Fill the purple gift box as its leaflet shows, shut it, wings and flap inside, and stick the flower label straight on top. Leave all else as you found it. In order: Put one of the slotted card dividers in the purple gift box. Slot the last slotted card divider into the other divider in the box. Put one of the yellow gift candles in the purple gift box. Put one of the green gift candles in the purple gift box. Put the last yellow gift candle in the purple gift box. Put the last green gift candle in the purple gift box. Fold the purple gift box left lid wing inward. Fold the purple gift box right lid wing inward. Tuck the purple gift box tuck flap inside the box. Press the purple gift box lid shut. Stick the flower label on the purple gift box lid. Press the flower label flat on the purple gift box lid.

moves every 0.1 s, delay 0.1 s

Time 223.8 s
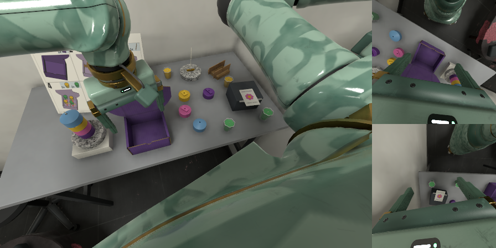C557 R592567314500600500415501448110e526529339 L470576301500600500415500447110e408515265

hold
Re497491498
Re493475494
R500499499e492465491 L500499499
R501498499e493463489
R501499499500500499500e495462486
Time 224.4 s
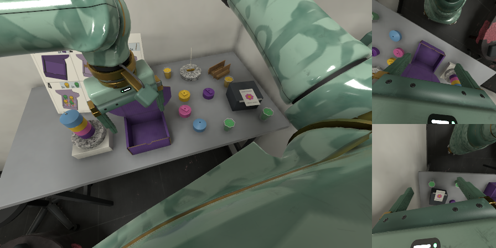C557 R592568314500600500415500448110e524516336 L470576301500600500415500447110e408515265

R501499500e495461484
Re498459481
R501498500501500499500e500459479
R495498504501499499460e493472481 L496501497501504500460
R483498513500497499460e479492484 L489503494504511499460
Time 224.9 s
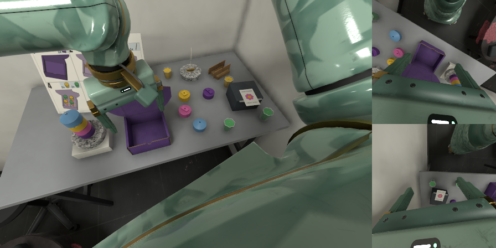C557 R590567316500600501415501447090e521495326 L469576301500600501413501451096e407516265

R473497519500497500460e469504486 L484504492505515498460
R470497520500497500460 L482504492505517498460
R472497519500496500465 L483504491505517498460
R473498519500496500500 L484504491505517498500
R473497519500496501500 L483504491505517498500
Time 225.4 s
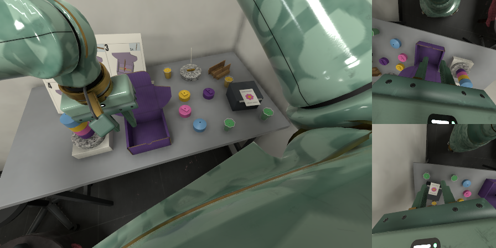C557 R575566327501600500419501441034e505500318 L460578296506599510402508481030e394524257

R471497520500496501500 L483504491505517498500
R472497520500496500500e480507484 L483504491506516498500
R472498519501496500500e483504483 L484504491506516498500
R473498518501497501500e493480476 L484504490505517498500
R474497520501497501500e510449466 L484504490505517499500
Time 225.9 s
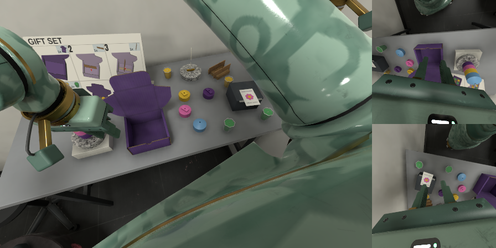C557 R562566336500600499423500436034e496500308 L451581292514598517401513511030e383535244

R474495521501496500500e516448467 L484504490505517499500
R472495521502496500500e512467476 L484504490505517498500
R472496520501496500500e507483485 L483504491505516498500
R472497520501496500500e504491491 L483505491505516498500
R473497520501496501500e503495495 L484505491505517498500
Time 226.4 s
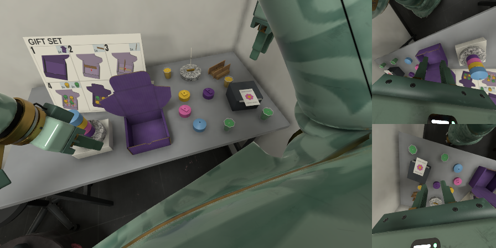C557 R545564349501600500428500430034e501484296 L441583286525595520412513545030e376545229

R473497519500496501500e503496498 L485504490505517499500
R479498515e501499500 L484504490505517499500
R491498507 L484503490505517498500
L484504490505516498500
L484504489506517498500
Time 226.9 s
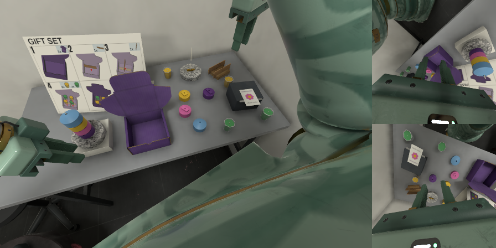C557 R538563354500600499430500428034e501483296 L433585281535591520431510572030e373551214

R500500499 L484504489505517498500
L484504490505517498500
L484504490505517498500
R501500500 L484504490505516499500
L484504490505516499500
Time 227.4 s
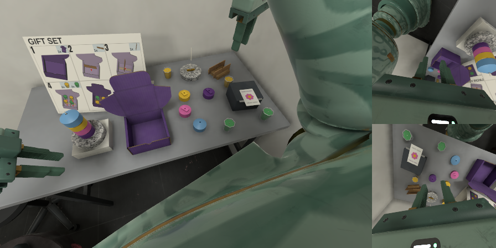C557 R538564354500600499430500428034e501483296 L424588275544588517458504591030e372554202

L484503489506517498500
L487503491504513498500
L494502495502507499500
hold
hold
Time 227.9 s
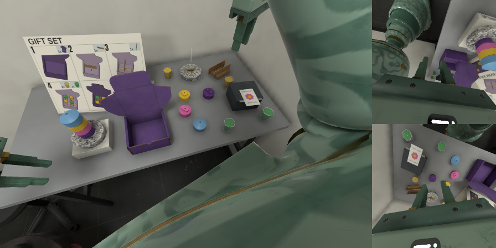C557 R538564354500600500430500428034e501483296 L419589272549586514473500596030e372554196

L501499500
hold
R500499499 L501499500
hold
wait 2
R504493516506496495500e500499499
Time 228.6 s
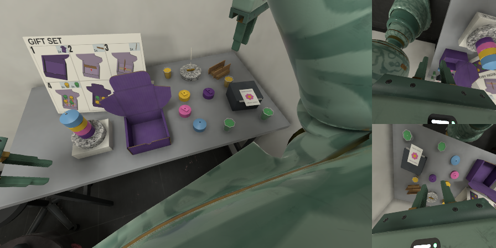C557 R538563354500600500430500428034e501483296 L419589272549586514473500596030e372554197

R507486532511492491500e499500500
R508483537513492490500e499502501
R508484537514492489500e498504502
R508483538514491489500e497505503
R507482538514491489500e496506505
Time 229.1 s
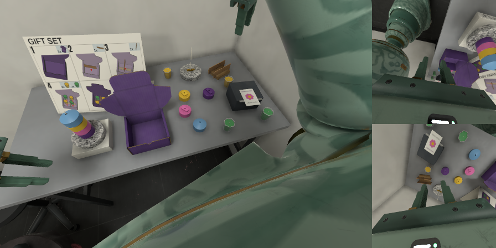C557 R542557371515597520443525422034e501484297 L419589272549586514473500596030e372554196

R507482538514492488500e497506505
R507483538514492488500e498507506
R507482537514491489500
R507481537514491489500
R507481537514492489500
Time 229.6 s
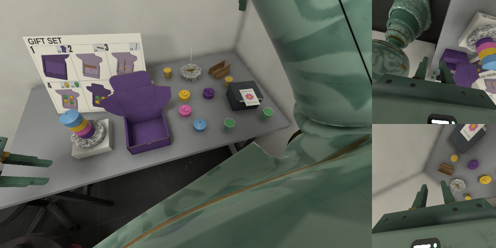C557 R546548391528584546464554424034e500487301 L419589272549586514473500596030e372554196

R506483535513492490500
R504489522508495494500
hold
hold
hold
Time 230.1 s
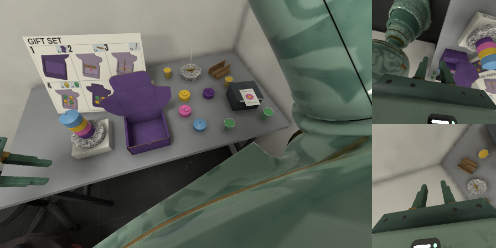C557 R548542403532573560478568430034e501489304 L419589272549586514473500596030e372554197

R500499500501500499500
R503495504501499497500
R509484513503497493500
R517467525506495486500
R524450536509493478500e511503517
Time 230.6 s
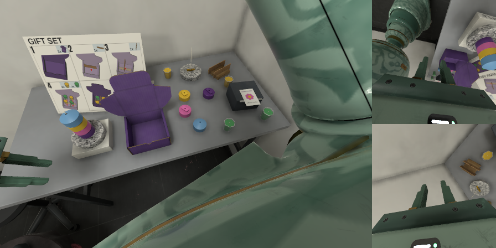C557 R551537407536568564486572432034e502490307 L419589272549586514473500596030e372554197

R527434542510492471500e515504521
R526422544511491465500
R520416541511490460500
R510414537510490457500
R498421531509492458500
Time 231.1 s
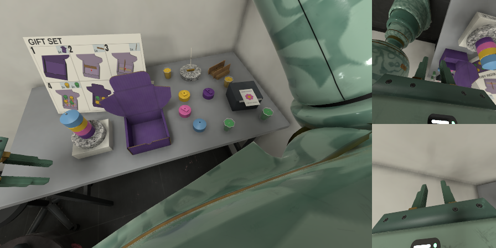C557 R563499431553527581544573447034e512495319 L419589272549586514473500596030e372554196

R488434525507493461500e517511518
R482450519505493466500
R483465512504495474500
R488480507503497484500
hold
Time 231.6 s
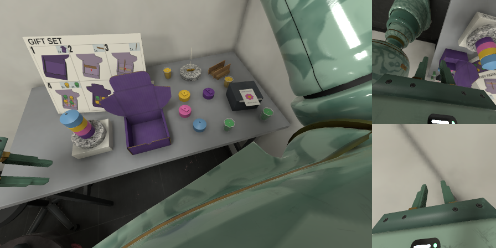C557 R557471442547489587584537460034e518499326 L419589272549586514473500596030e372554196

R499498500501499498500
hold
hold
hold
R501498500500500499500
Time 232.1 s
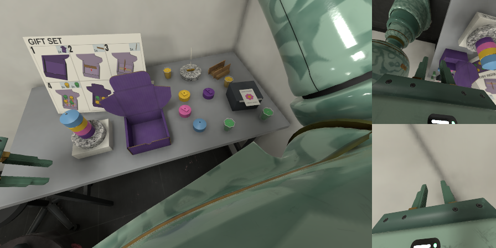C557 R556470443546486588585534461034e518500326 L419589272549586514473500596030e372554196

R504496500500500496500
R508492501501501491500
R511487501502501485500
R513483502503501479500
R512479501503502474500
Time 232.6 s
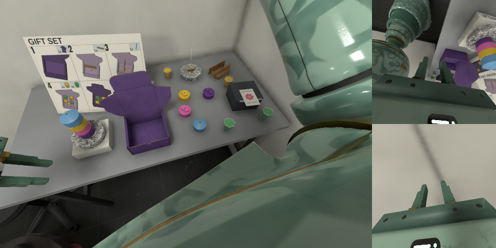C557 R561464444542475587591515461034e521502329 L419589272549586514473500596030e372554197

R509476500503503468500
R504474498504504461500e514519514
R497474496505504456500e516522514
R487476494507506451500e517522513
R474484494507506446500
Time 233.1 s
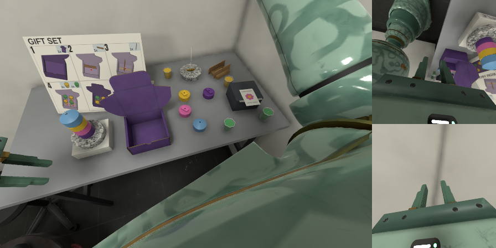C557 R559449442512443581569446452034e529511336 L419589272549586514473500596030e372554196

R462493493508507440500
R450508493510506437500
R440525494511504433500e526527511
R436546494513502431500e527529509
R437568493514498431500e526527507
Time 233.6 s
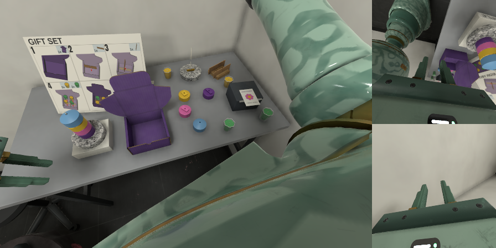C557 R533458439455449573484424437034e541525342 L419589272549586514473500596030e372554197

R441588491514493431500e525525505
R451604488514488433500e526524503
R465617484513483434500e527522501
R483622480511478439500e525518499
R499622474509474444500e524516499
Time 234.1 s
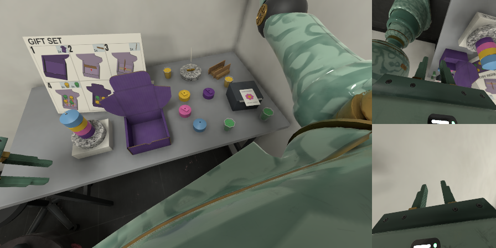C557 R509514432416521551448498415034e554540343 L419589272549586514473500596030e372554196

R514617469505471450500e522515497
R525609466502469456500e520513496
R533596465499469462500e518510495
R538582465497471468500e515510496
R539566467496474474500e513509496
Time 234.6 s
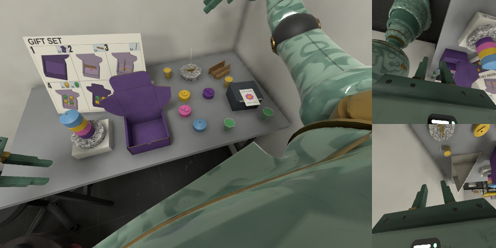C557 R524573413443582508515521403034e565548340 L419589272549586514473500596030e372554196

R537553470495477480500e511508496
R531539475495481485500e508505498
R524528481495486489500e505503498
R514515489497492493500e502501499
R506506495e502500500
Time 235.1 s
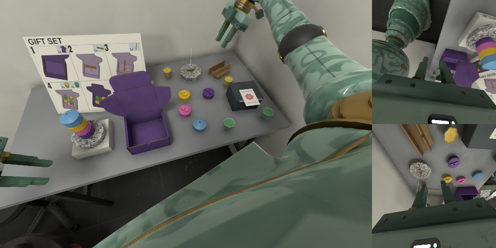C557 R536590403461592490543509410034e570552339 L419589272549586514473500596030e372554196

R502501498499499499500
hold
hold
R510510495502497495500
R521520491504495490500
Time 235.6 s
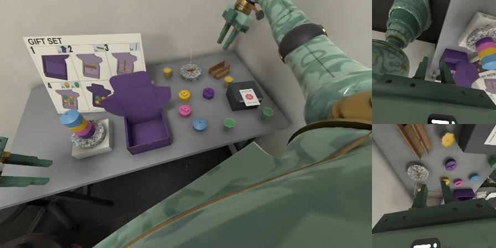C557 R539593402468594490547507412034e571553338 L419589272549586514473500596030e372554196

R526523489505495488500
R527522490505494488500
R526522490505494488500
R525522490505494488500
R526523490504494487500
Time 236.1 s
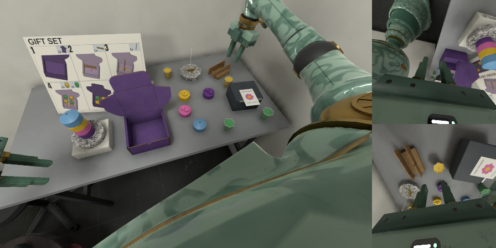C557 R552604396488599497556504417034e584559332 L419589272549586514473500596030e372554196

R525521490504495488500
R515512494503497493500
hold
hold
hold
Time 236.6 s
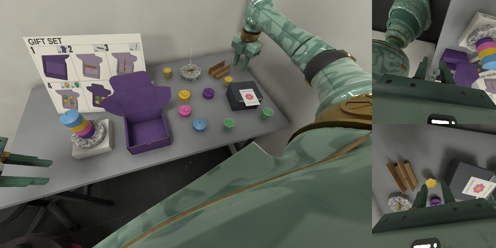C557 R559610394500600501561501421034e589561328 L419589272549586514473500596030e372554197

hold
B503500500
B508500500
B513500500
B518499501
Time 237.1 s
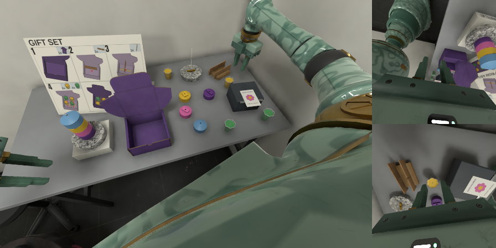C557 R559610394500600501561501421034e588561329 L419589272549586514473500596030e372554197

B522499501
B524499500
B525499500
B525499501
B523500501
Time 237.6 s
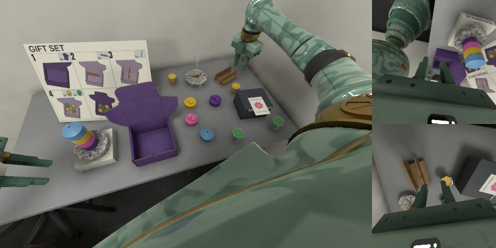C557 R559610394500600500561500421034e589561327 L419589272549586514473500596030e373554195

B521500500
B517499500
B511499500
B505500500
hold
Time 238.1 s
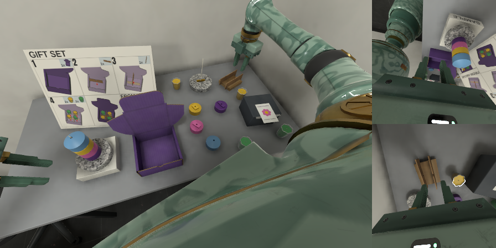C557 R559610394500600500561500421034e588561328 L419589272549586514473500596030e372554196

hold
hold
hold
R500501500 L500501500
R500506499e502504501 L500507499e499506501
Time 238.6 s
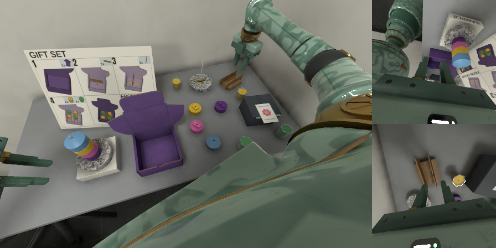C557 R559611394500600501561501421034e588561328 L419589272549586514473500596030e372554197

R500515500e504510502 L500515500e498513501
R500520501e504514502 L500519500e497518501
R500517500e504513502 L500517500e497517501
R501510499e504508501 L500511499e498511501
Re502502501
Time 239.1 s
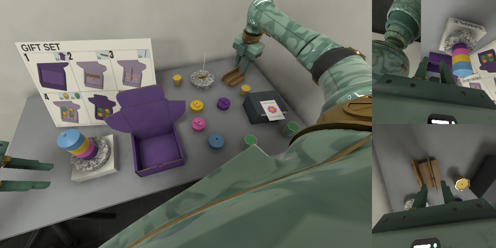C557 R560610391500600500561500421034e592558327 L421589270549586514473500596030e373553194

hold
hold
hold
hold
R500517501
R501534503500499500500
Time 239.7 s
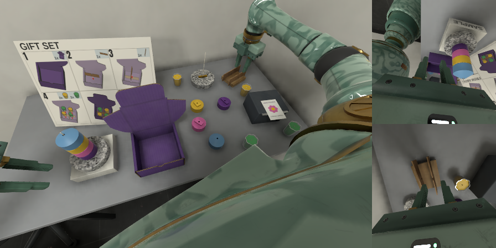C557 R560613392500600500561500420034e592559327 L421589270549586514473500596030e373553194

R501535502
R500528500
R500515499
hold
R500500500
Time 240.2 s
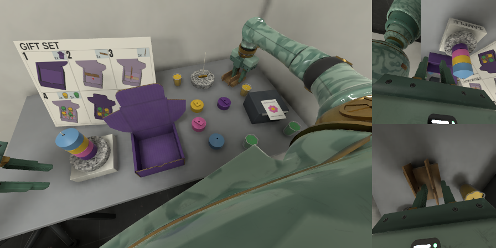C557 R561625392500600500561500421034e589564326 L421589270549586514473500596030e373553194

hold
R500500500500500500466
hold
hold
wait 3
R500498499
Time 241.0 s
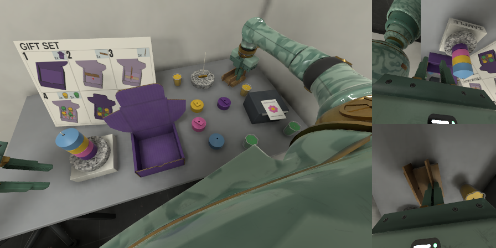C557 R561625392500600500561500421003e589564326 L421589270549586514473500596030e373553194

R500489499
R500478499
R498465495500501500500
R493459489
R484469476500502500500
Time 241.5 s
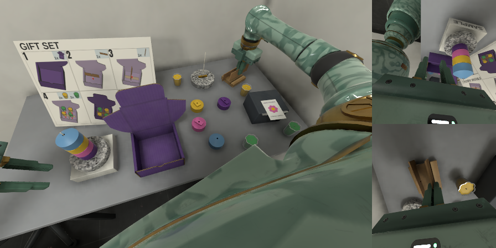C557 R559612390500600501561501421003e593558326 L421589270549586514473500596030e373553194

R476483464500504500500
R473491458499505500500
R471493456499505501500
R471493456499504501500
R471492456499504501500
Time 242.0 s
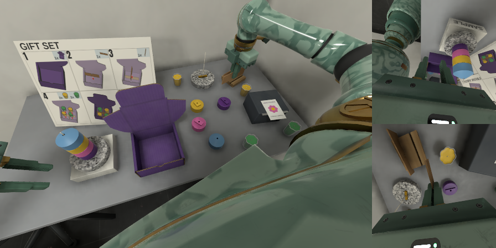C557 R545605368500600502554501416003e601553322 L421589270549586514473500596030e373553194

R470492457499504501500
R470492457499505501500
R470492456499505501500
R470492456499504500500
R470493456499504500500
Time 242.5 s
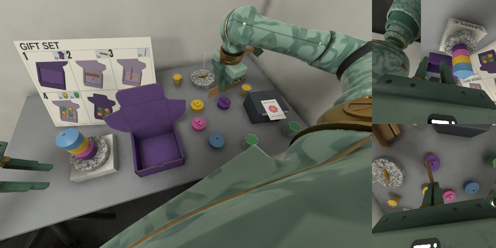C557 R529601344500600501547501412003e598553324 L421589270549586514473500596030e372553194

R470493456499504501500
R470492456499504501500
R470492456499505500500
R470492456500505500500
R470492456500504501500
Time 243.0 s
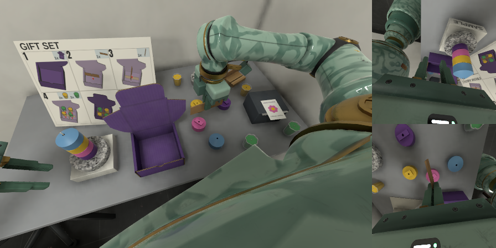C557 R512596318500600501538501408003e583555333 L421589270549586514473500596030e373553194

R470492455499504501500
R470491455499504501500e446496516
R469491455499504501500e440494513
R469493456499504501500e439490509
R467497461499505500500e438491503
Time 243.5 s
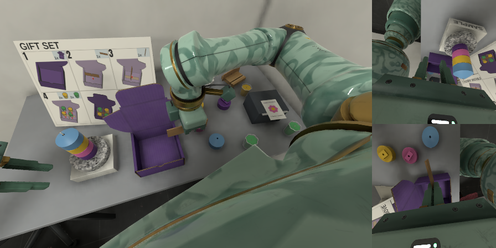C557 R496592295500600501531501405003e553551341 L421589270549586514473500596030e373553194

R463502470499504500500e442499496
R462513491e463514492
R464523513500501501500e484527491 L501499500
R467528526e495532490
R471526528e497530489
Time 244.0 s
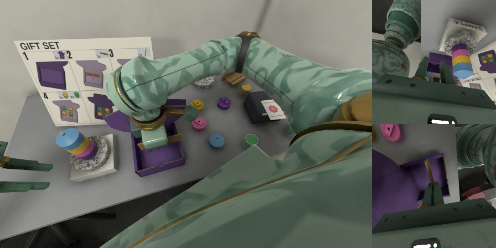C557 R479601296501600500528500404003e536559337 L421589270549586514473500596030e373553194

R482517518
R494506506
hold
R500500500500500500500
hold
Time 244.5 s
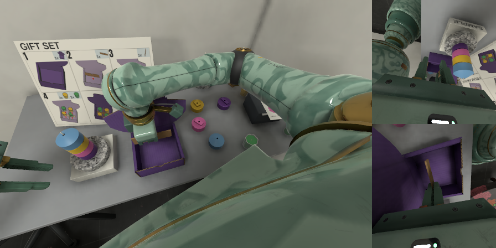C557 R474605301500600500528500404003e536564335 L421589270549586514473500596030e372553194

hold
hold
R504512495500499500500
R507525491500498500500
R506529494
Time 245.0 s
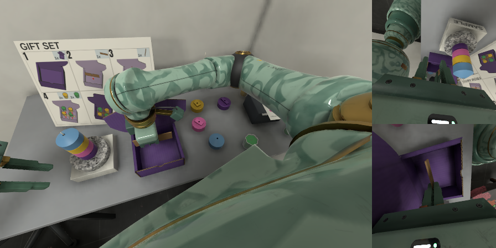C557 R475611299500600500529500404003e537568334 L421589270549586514473500596030e373553194

R503527498e507524489
R501526500e507524487
R500524500e506521488
R500514500501500500500e503512493
R501505499
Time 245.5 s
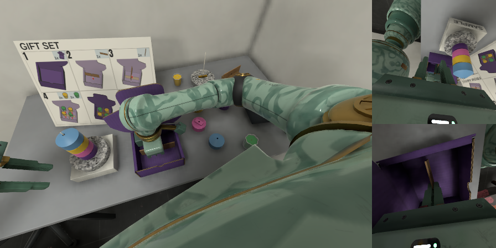C557 R476623298500600501529501404003e540579328 L421588270549586514473500596030e373553194

hold
hold
hold
R500502500
R500504500
R500505500
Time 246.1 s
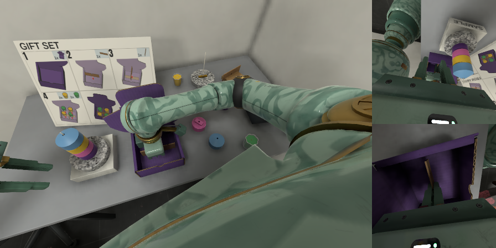C557 R476624298500600501529501404003e541580328 L421588270549586514473500596030e373553194

R500505500
R500505500
R500500500
hold
hold
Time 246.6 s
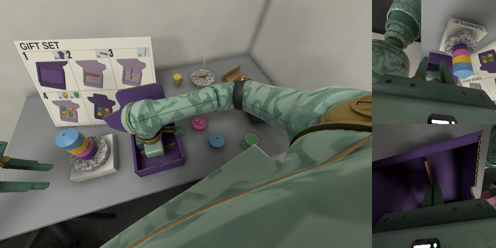C557 R476625298500600501529501404003e541581327 L421589270549586514473500596030e373553194

hold
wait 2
R500500500500500500521
hold
hold
R501499499
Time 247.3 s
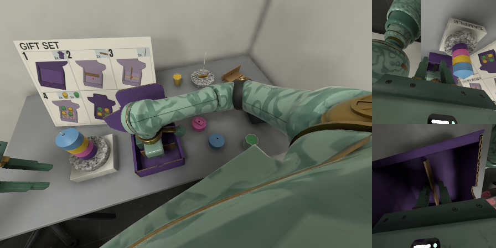C557 R476625298500600501529501404024e541581327 L421588270549586514473500596030e373553194

hold
R500498500
R500497500
R500491500
R500484500
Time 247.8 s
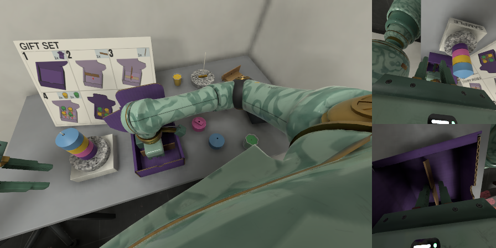C557 R476623298500600501529501404024e540579328 L421588270549586514473500596030e373553194

R501471498
R504458496499500500500
R511452491
R520456483e498462516
R527458478500500500500e500463513
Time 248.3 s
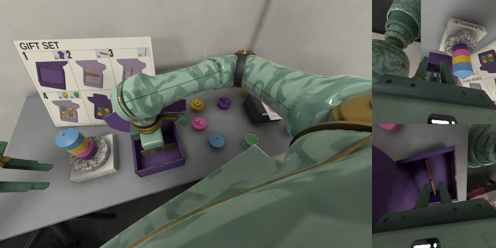C557 R481603294500600500530501404024e538561337 L421589270549586514473500596030e373553194

R528460477
R531465488
R535474506499498499500
R534486524498497499500e550494505
R531500538499497499500e560510498
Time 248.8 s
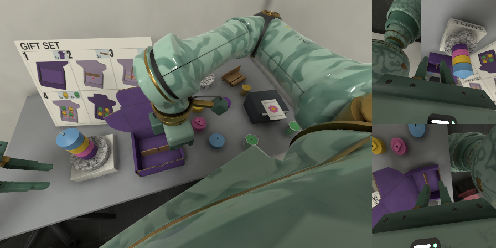C557 R498587294499600500532500405024e550547342 L421589270549586514473500596030e373553194

R529508544500496499500e562515492
R528510546500496499500e560514487
R527510547500496499500e555512484
R527510548501496499500e547509482
R528511548501496499500
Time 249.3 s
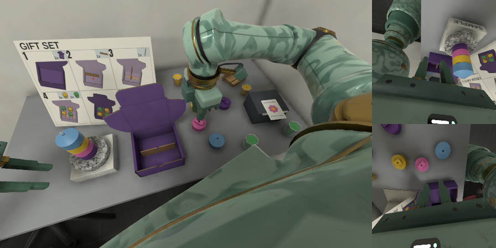C557 R513593321500600499540500408024e580554334 L421588270549586514473500596030e372553194

R528511547501496499500
R527510547501496499500
R527510547501496500500
R528510547501496500500
R528510547501496499500
